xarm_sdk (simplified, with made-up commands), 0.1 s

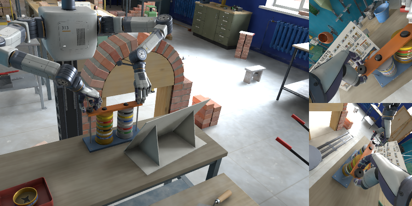R 539 -60 217, 0 0 -100, -14 99 0, 41, tips 15 19 124, 23 74 125, 6 74 125, -10 40 66, -22 40 59. L 540 201 215, -1 0 -100, -99 17 1, 40, tips 15 -19 124, 24 -75 126, 6 -74 125, -10 -40 66, -21 -39 60. Base. Camera 1554 -395 856, -72 50 -49, 52 85 10
right.set_servo_cartesian([538.9, -59.9, 216.8, 180.0, 0.0, -171.9])
right.set_gripper_position(359)
right.move_thumb(15.1, 18.8, 124.5)
right.move_index(23.3, 74.2, 125.2)
right.move_middle(5.8, 74.4, 125.0)
right.move_ring(-9.9, 39.9, 65.6)
right.move_little(-21.6, 39.6, 59.2)
left.set_servo_cartesian([539.6, 201.0, 215.3, 179.7, -0.2, -99.8])
left.set_gripper_position(358)
left.move_thumb(15.0, -19.0, 124.2)
left.move_index(24.2, -74.8, 125.7)
left.move_middle(6.4, -74.0, 124.8)
left.move_ring(-10.0, -40.1, 66.1)
left.move_little(-21.5, -38.8, 59.6)
base.move(0.0, 0.0, 0.0)

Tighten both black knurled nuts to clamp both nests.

right.set_servo_cartesian([539.9, -59.4, 216.1, 180.0, 0.0, -141.9])
right.move_thumb(15.2, 18.9, 124.5)
right.move_index(23.4, 74.7, 125.2)
right.move_ring(-9.9, 39.9, 65.7)
right.move_little(-21.0, 39.6, 58.6)
left.set_servo_cartesian([540.9, 200.4, 215.4, 179.7, 0.0, -69.8])
left.set_gripper_position(355)
left.move_thumb(14.9, -18.9, 124.3)
left.move_index(24.3, -75.4, 125.2)
left.move_middle(6.4, -74.0, 124.9)
left.move_ring(-10.0, -40.2, 66.0)
left.move_little(-21.1, -39.1, 59.7)
